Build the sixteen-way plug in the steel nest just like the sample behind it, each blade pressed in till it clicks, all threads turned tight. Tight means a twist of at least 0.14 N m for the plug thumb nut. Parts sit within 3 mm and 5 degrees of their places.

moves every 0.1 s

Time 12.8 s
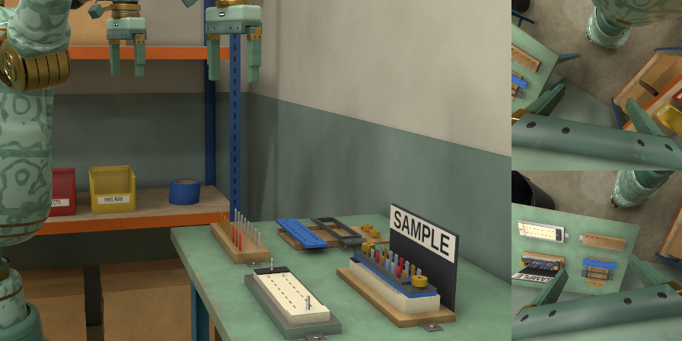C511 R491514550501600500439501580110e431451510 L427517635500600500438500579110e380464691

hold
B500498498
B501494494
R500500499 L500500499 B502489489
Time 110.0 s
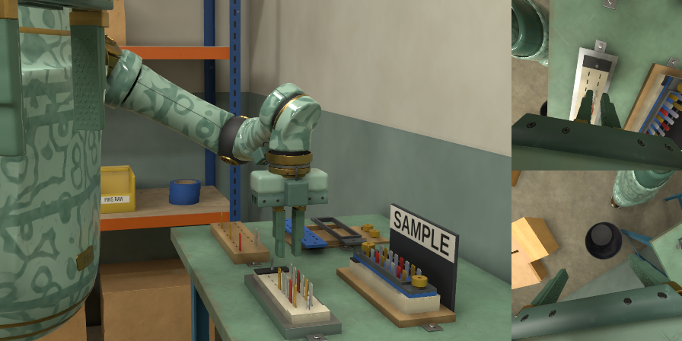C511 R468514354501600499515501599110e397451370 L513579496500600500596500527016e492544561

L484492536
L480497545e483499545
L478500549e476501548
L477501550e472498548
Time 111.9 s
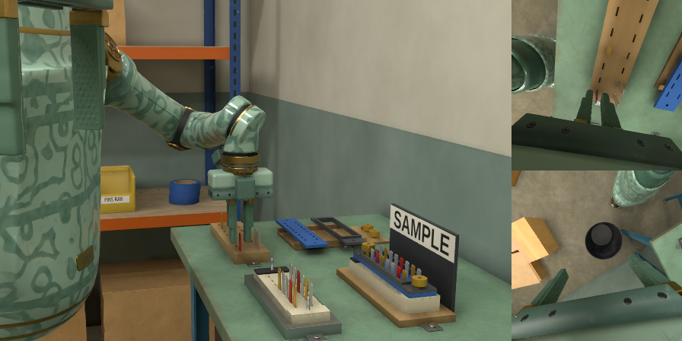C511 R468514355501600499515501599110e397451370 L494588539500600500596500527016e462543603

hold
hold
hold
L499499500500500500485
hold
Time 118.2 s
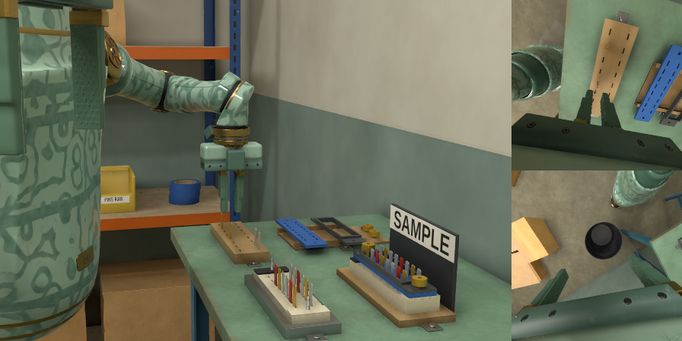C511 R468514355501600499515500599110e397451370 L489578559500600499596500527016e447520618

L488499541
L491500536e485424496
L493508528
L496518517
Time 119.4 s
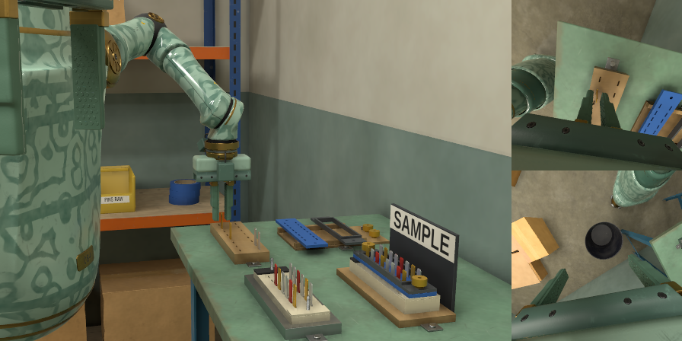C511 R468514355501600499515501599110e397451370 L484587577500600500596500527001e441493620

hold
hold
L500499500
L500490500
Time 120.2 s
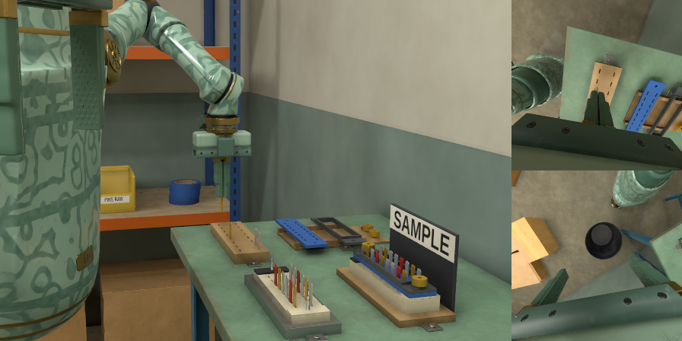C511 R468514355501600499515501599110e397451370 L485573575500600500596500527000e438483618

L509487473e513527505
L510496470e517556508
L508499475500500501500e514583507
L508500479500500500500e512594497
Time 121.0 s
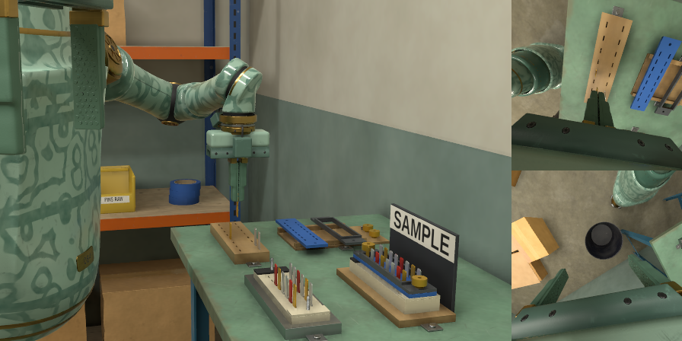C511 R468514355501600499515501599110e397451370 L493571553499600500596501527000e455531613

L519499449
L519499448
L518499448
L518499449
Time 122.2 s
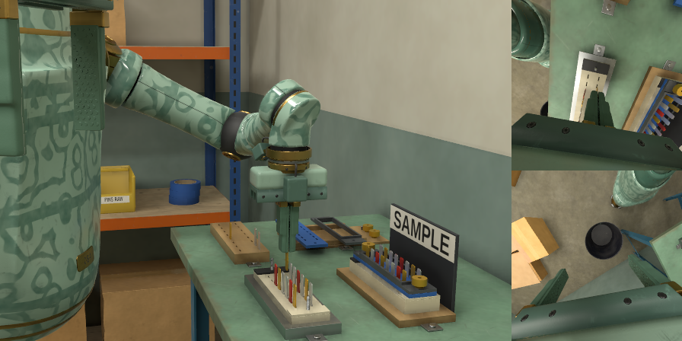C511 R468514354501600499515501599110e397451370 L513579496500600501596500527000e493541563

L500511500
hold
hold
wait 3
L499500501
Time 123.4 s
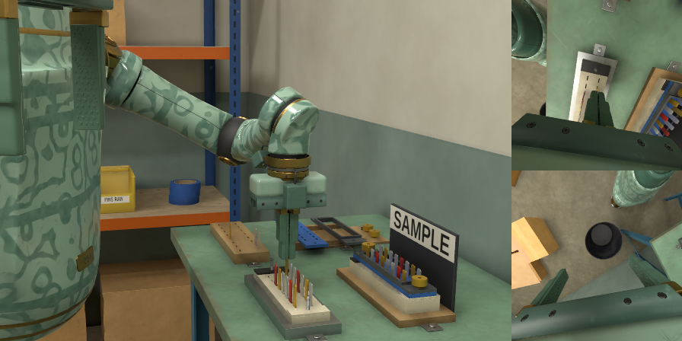C511 R468514355501600499515501599110e397451370 L513581496500600500596500527000e491544563

L500503500
L500504501
hold
hold
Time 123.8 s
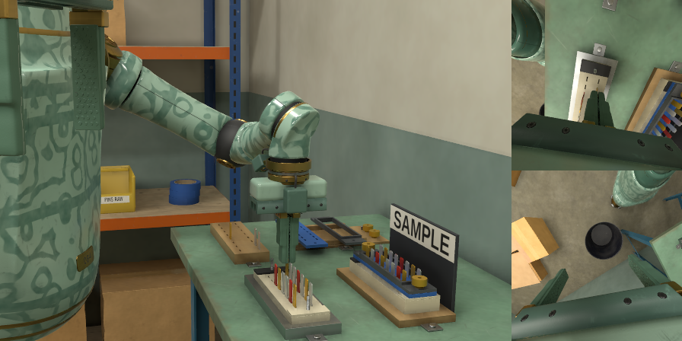C511 R468514354501600499515501599110e397451370 L513583496500600500596500527001e491545563

hold
L499504500
L499508500
L500511500
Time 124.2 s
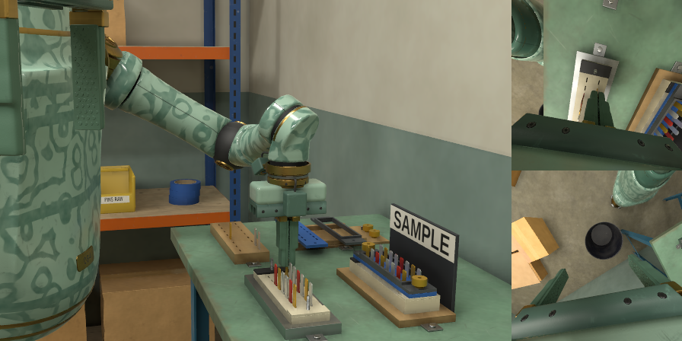C511 R468514355501600499515501599110e397451370 L513584496500600500596500527000e490547563

L500511500
L500509501
L499508501
L499505501
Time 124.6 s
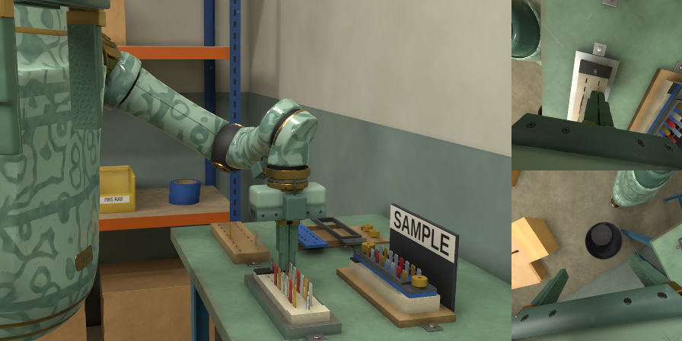C511 R467514354501600499515501599110e397451370 L513586496501600500596500527001e489547563

L499502501501500501515
L500501501e498503498
Le498504499
L499499500
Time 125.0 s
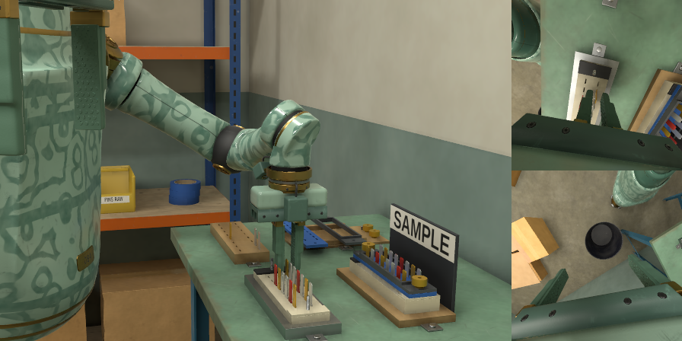C511 R468514355501600499515501599110e397451370 L513586496500600500596500527016e489548563

L499498500
L500488501
L499479504
L496479514
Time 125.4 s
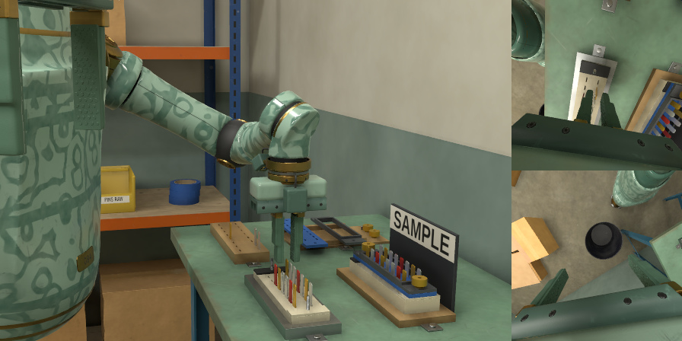C511 R468514354501600499515501599110e397451370 L513581497500600500596500527016e491544564

L493486526
L490493539e487496537
L488498548
L487500553
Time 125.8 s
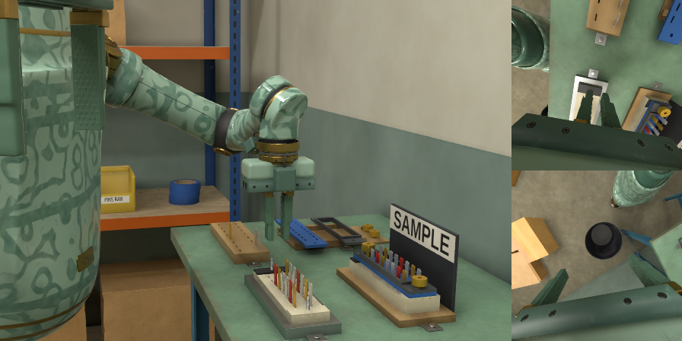C511 R468514355501600499515500599110e397451370 L509578513500600500596500527016e487541579

L487500554500500500500
L487500554e464494545
L487500552e462493541
L488501546
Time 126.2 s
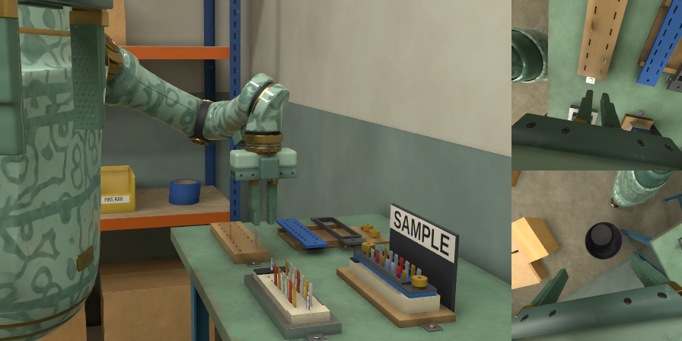C511 R468514355501600499515500599110e397451370 L505578533501600499596500528016e471538599

L491504538
L495513524
L497522512
L499522505
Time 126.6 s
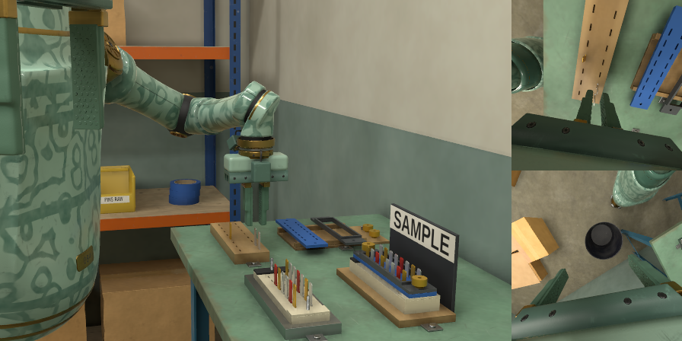C511 R468514355501600499515501599110e397451370 L501583547500600500596500527016e461537607

L500516502
L500507500
L499501500
L499500500
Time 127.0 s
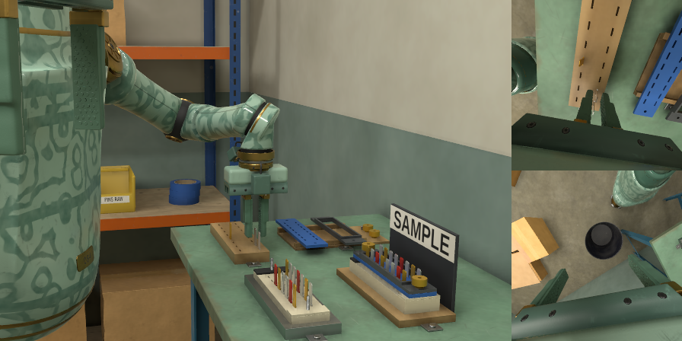C511 R468514355501600499515501599110e397451370 L501587547500600500596500528016e460539607

hold
L500500500500500500484
hold
hold
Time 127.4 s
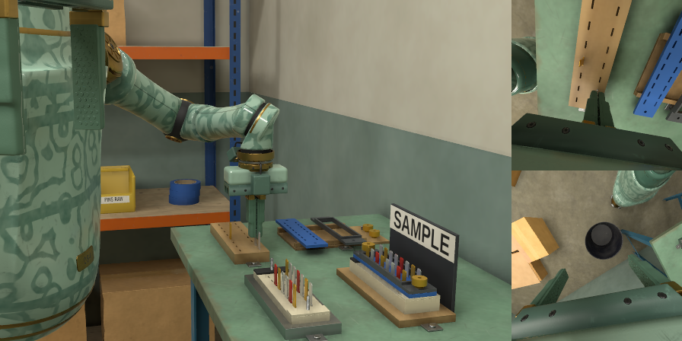C511 R468514355501600499515501599110e397451370 L501588547500600500596500528001e460539607

hold
L500497500
L500485500
L499473500
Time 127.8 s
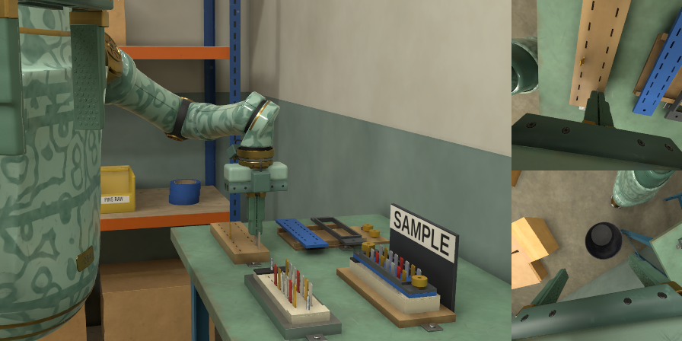C511 R468514355501600499515501599110e397451370 L501585547500600500596500528000e460537607

L499467497
L500468492
L503478479e523498486
L504490465e531508474
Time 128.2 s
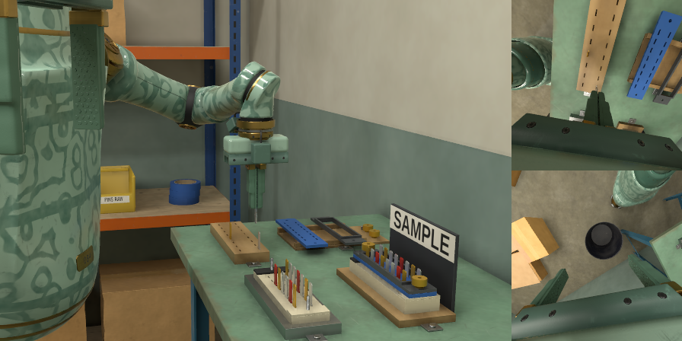C511 R468514355501600499515501599110e397451370 L502572543501600500596500528000e467532605

L505497454e537510465
L506499447e539508458
L507499445e537506454
L507499444e533504452
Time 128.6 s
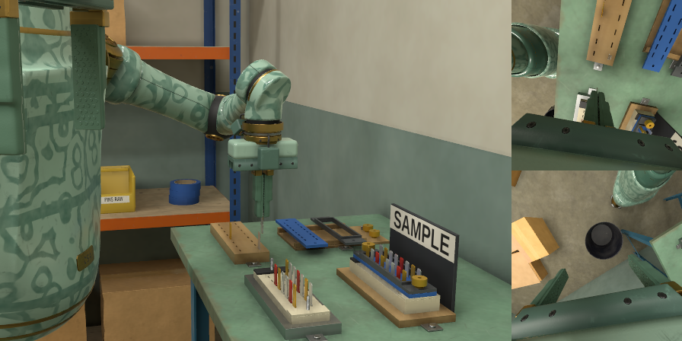C511 R468514355501600499515501599110e397451370 L504572521500600500596500527000e484536588

L506500446e528503452
L505502450e521504454
L504511458e511511461
L504519469e501519471
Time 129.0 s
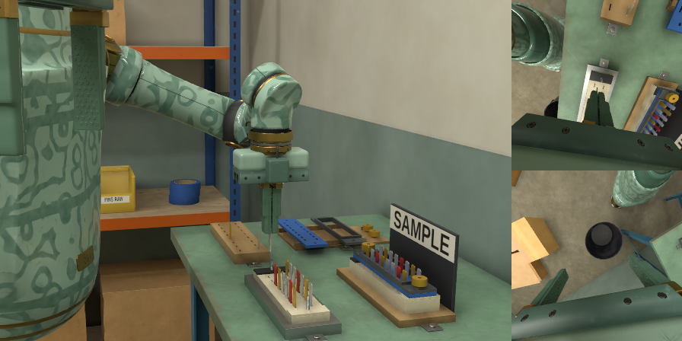C511 R468514354501600499515501599110e397451370 L507573499500600501596500527000e493538568

L502522483e494522483
L501519495
L500512500
hold
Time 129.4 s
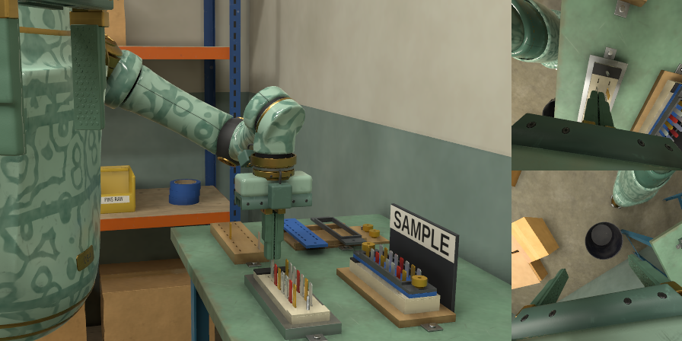C511 R468514355501600499515501599110e397451370 L507581495500600500596500527000e491545563

hold
hold
L499501500
L499502500
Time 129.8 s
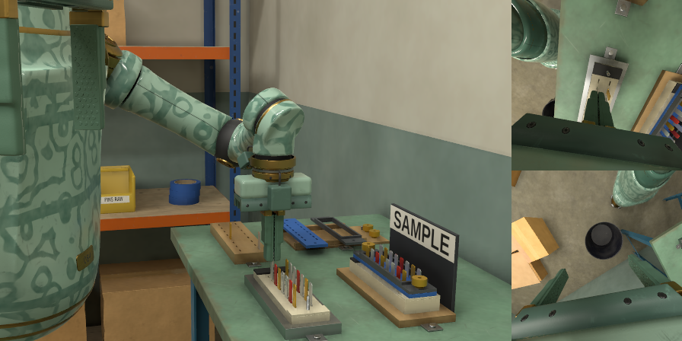C511 R468514355501600499515501599110e397451370 L507582495500600500596500527000e491545563

L500503500
L500504500
hold
hold
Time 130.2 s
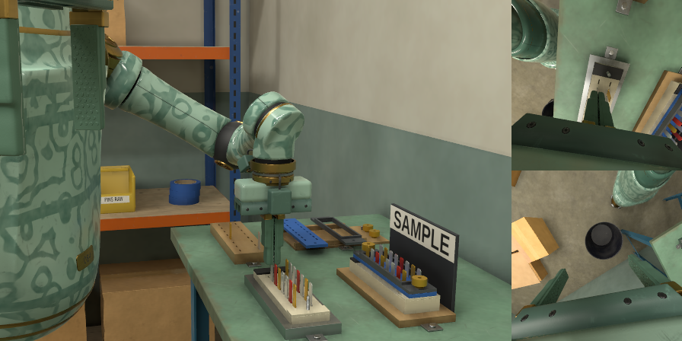C511 R468514354501600499515501599110e397451370 L507583495500600500596500527000e490546563

hold
L500504500
L500508500
L499511500
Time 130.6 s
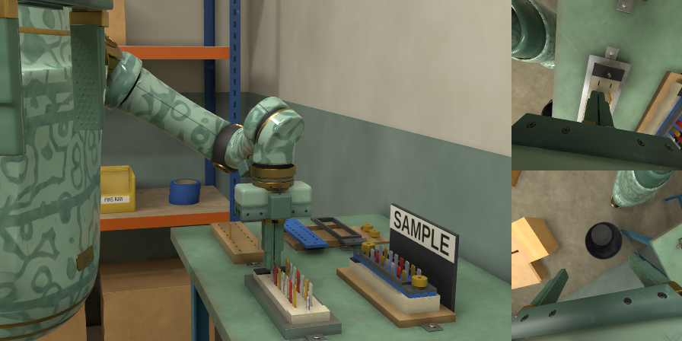C511 R468514355501600499515501599110e397451370 L507585495500600500596500527000e489548563

L499511500
L499509501
hold
L499505501
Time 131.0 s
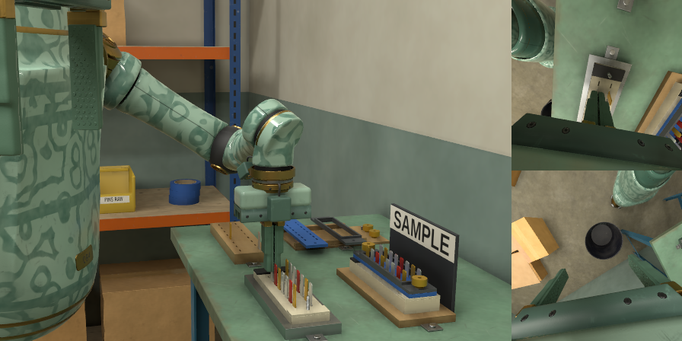C511 R467514354501600499515501599110e397451370 L507586495501600500596499527001e489548563

L499502501500500501515
hold
hold
L500499500
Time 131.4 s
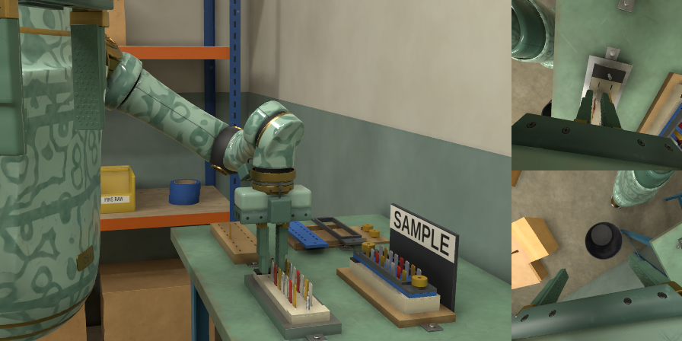C511 R468514355501600499515501599110e397451370 L507586495500600500596500527016e489549563

L500497500
L500488500
L499480503e508486502
L498480512e505486511
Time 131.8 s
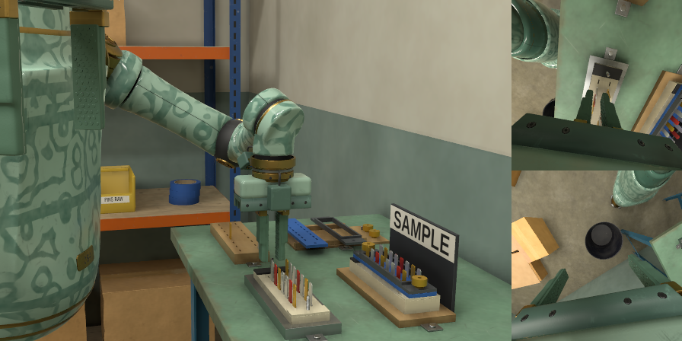C511 R468514354501600499515501599110e397451370 L507581496500600500596500527016e491545564

L497485523e500488521
L496492535e492493532
L495498545e483497540
L495500550e477498543
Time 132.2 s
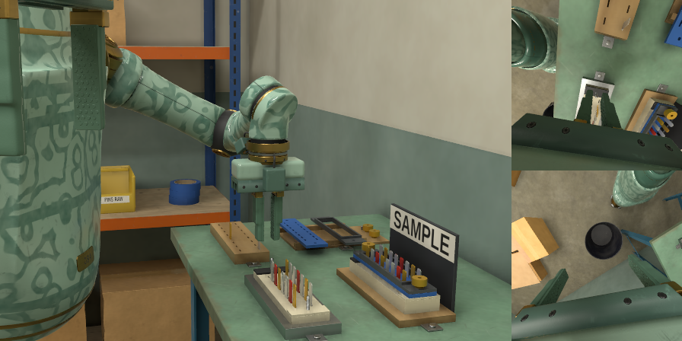C511 R468514355501600499515500599110e397451370 L506578509500600499596500528016e487542577

L495500551e473496544
L494500550e471494541
L494501548e469493538
L496503542501500500500e471494531
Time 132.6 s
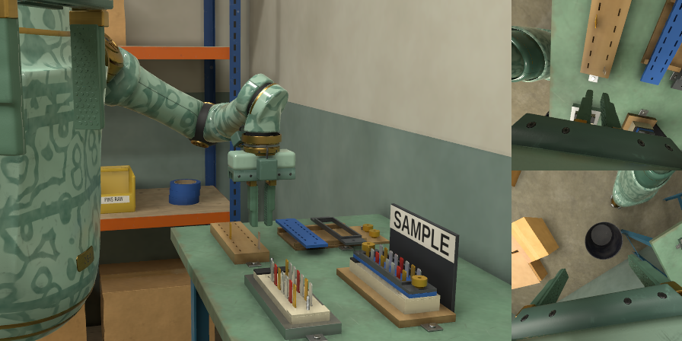C511 R468514355501600499515500599110e397451370 L504578531500600499596500527016e474540596

L497506533e476496522
L498514520e481504512
L499521510e486511503
L500520504
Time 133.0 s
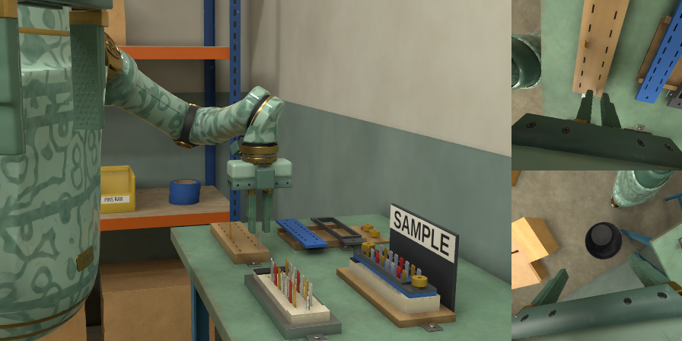C511 R468514355501600499515501599110e397451370 L503585541500600500596500527016e465541602

L500514501
L500507500
L499502499
hold
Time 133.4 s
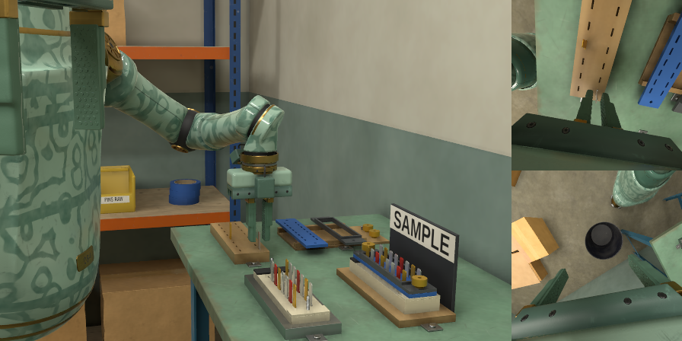C511 R468514355501600499515501599110e397451370 L503588541500600500596500528016e464544601

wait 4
L500499500
hold
hold
hold
L500500500500500500484
hold
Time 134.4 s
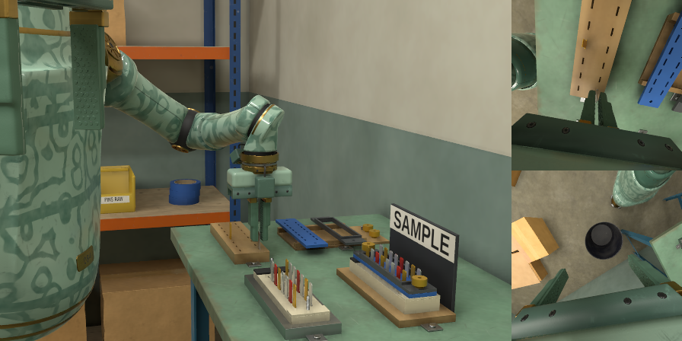C511 R468514355501600499515501599110e397451370 L503588541500600500596500528001e464544601

hold
hold
L500493500
L499482500
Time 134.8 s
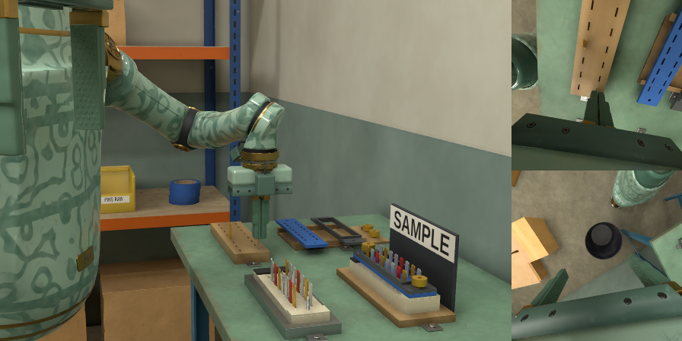C511 R468514355501600499515501599110e397451370 L503585541500600500596500527000e464543602

L499473499
L500468499
L502472492
L504481482
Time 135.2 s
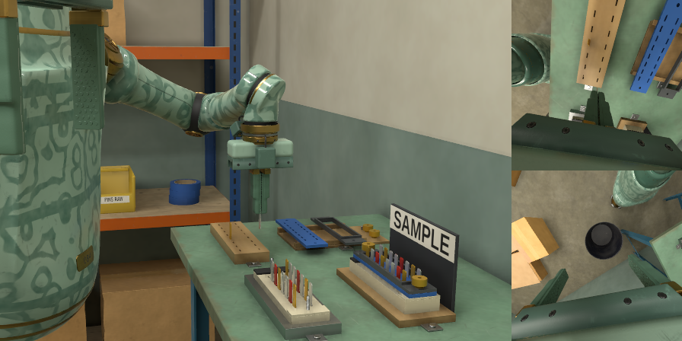C511 R468514355501600499515501599110e397451370 L503574539500600500596500527000e470535602

L506490471
L509496461e530506467
L510499455e531508461
L510500452e530505458
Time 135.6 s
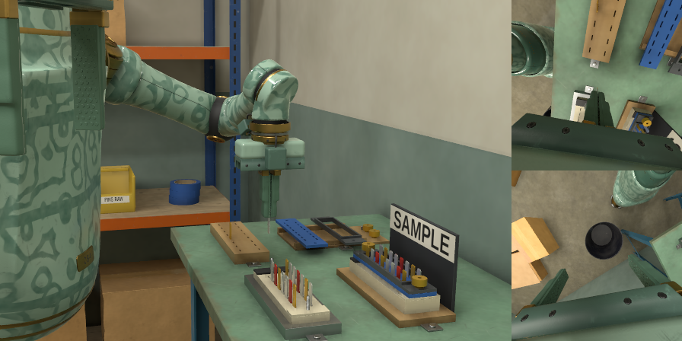C511 R468514355500600499515501599110e397451370 L507572521500600500596500527000e483536589

L510500454e526503458
L510501457e520504460
L508508464
L506517473
